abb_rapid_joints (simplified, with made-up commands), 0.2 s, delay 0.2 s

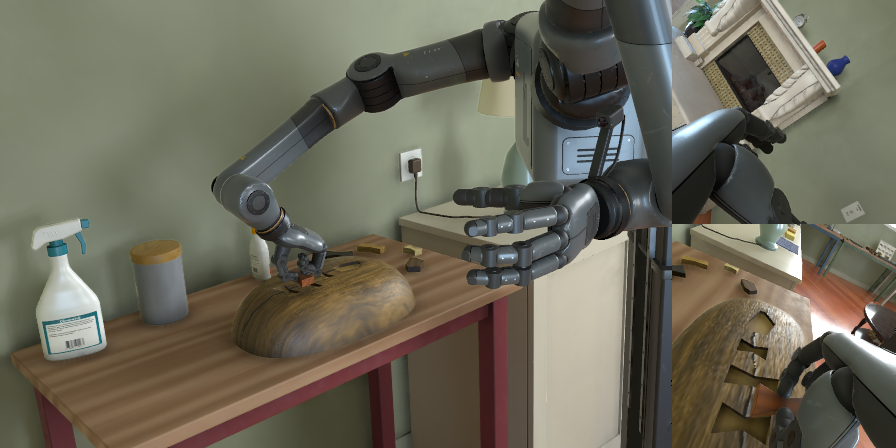R joints 79 26 -100 52 -81 100 14, 526 -127 116, 11 -16 -98, -86 -51 -1, 2, tips 17 32 108, 25 56 109, 6 45 64, -14 43 57. L joints 165 72 86 142 -56 -101 -75, 237 511 420, 100 5 3, 5 -100 7, 96, tips 17 13 122, 29 -106 123, 6 -107 125, -18 -107 121. Torso joints 712. Base. Camera 272 1251 649, 12 -95 -29, -99 -11 -7
T_ROB_R: MoveAbsJ [79.1,25.7,-100.1,52.4,-81.0,100.1,13.8], v10, fine, tool0;
T_ROB_R: g_MoveTo 2.1;
T_ROB_R: Set_thumb [16.5,31.7,107.7];
T_ROB_R: Set_index [24.7,55.8,109.3];
T_ROB_R: Set_middle [5.6,44.8,63.7];
T_ROB_R: Set_ring [-13.5,42.6,56.8];
T_ROB_L: MoveAbsJ [165.1,71.5,86.5,141.9,-56.2,-101.4,-74.9], v10, fine, tool0;
T_ROB_L: g_MoveTo 96.0;
T_ROB_L: Set_thumb [16.8,12.7,122.0];
T_ROB_L: Set_index [29.1,-106.0,123.5];
T_ROB_L: Set_middle [5.6,-106.9,124.6];
T_ROB_L: Set_ring [-18.0,-107.0,121.0];
Set_torso [711.9];
Set_base [0.0,0.0,0.0];

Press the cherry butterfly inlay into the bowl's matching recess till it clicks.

T_ROB_R: MoveAbsJ [78.7,23.5,-100.0,48.6,-81.0,100.1,13.1], v80, fine, tool0;
T_ROB_R: g_MoveTo 0.6;
T_ROB_R: Set_thumb [18.2,38.7,104.8];
T_ROB_R: Set_index [23.7,49.1,105.6];
T_ROB_R: Set_middle [5.6,44.8,64.3];
T_ROB_R: Set_ring [-13.4,42.6,56.7];
T_ROB_L: MoveAbsJ [165.1,71.6,86.5,141.8,-56.2,-101.4,-74.9], v10, fine, tool0;
